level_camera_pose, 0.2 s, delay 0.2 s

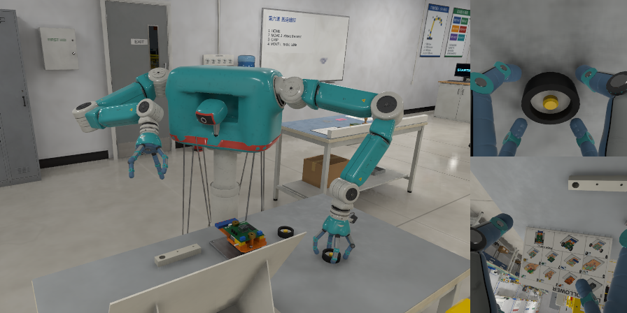R -266 380 1028, 6 79 -61, 95 -23 -20, 96, tips 0 -55 123, 96 0 109, 0 55 123, -93 0 112. L 324 630 984, -11 99 -9, 99 10 -14, 75, tips 0 44 123, 45 0 123, 0 -44 123, -44 0 123. Base. Camera 1498, 1 30 95, 100 -2 0
R434595507506579439595477480096t500500500i500500500m500500500r500500500 L581657496489599491599510486075t500500500i500500500m500500500r500500500 B500500500

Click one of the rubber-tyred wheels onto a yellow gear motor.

Ri499500500m500501500r496500496 L581658496489599491599510486039t500486500i486500500m500514500r514500500
